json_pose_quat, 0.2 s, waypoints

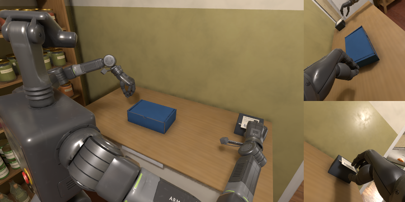R 677 -430 952, 74 13 -65, 64 11 76, 26, tips 15 27 125, 21 67 126, 4 67 125, -12 68 122, -28 70 109. L 498 208 991, 1 0 -100, -38 93 0, 0, tips 14 -39 124, 22 -48 125, 4 -50 125, -12 -51 122, -28 -53 109. Base. Camera -101 -500 1469, 66 57 -49, 66 -75 1
{"right": {"position": [0.677, -0.430, 0.952], "rotation": [0.266, 0.586, 0.695, 0.320], "gripper": 0.026, "thumb": [0.015, 0.027, 0.125], "index": [0.021, 0.067, 0.126], "middle": [0.004, 0.067, 0.125], "ring": [-0.012, 0.068, 0.122], "little": [-0.028, 0.070, 0.109]}, "left": {"position": [0.498, 0.208, 0.991], "rotation": [0.003, -0.193, 0.981, 0.001], "gripper": 0.000, "thumb": [0.014, -0.039, 0.124], "index": [0.022, -0.048, 0.125], "middle": [0.004, -0.050, 0.125], "ring": [-0.012, -0.051, 0.122], "little": [-0.028, -0.053, 0.109]}, "base": [0.000, 0.000, 0.000]}

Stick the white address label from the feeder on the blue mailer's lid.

{"right": {"position": [0.695, -0.426, 0.945], "rotation": [0.272, 0.584, 0.694, 0.322], "gripper": 0.025, "thumb": [0.015, 0.026, 0.125], "middle": [0.004, 0.068, 0.125]}, "left": {"thumb": [0.015, -0.044, 0.123], "index": [0.022, -0.050, 0.125], "middle": [0.004, -0.050, 0.124]}}
